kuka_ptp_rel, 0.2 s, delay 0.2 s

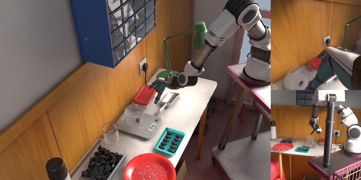R joints -27 39 -22 121 89 -32 24, 858 -158 177, 61 -6 -79, -9 -100 1, 71, tips 15 -12 123, 15 106 123, 6 43 74, -10 40 66. Camera 1240 973 1154, -19 -76 -62, -95 29 -6

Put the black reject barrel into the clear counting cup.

END
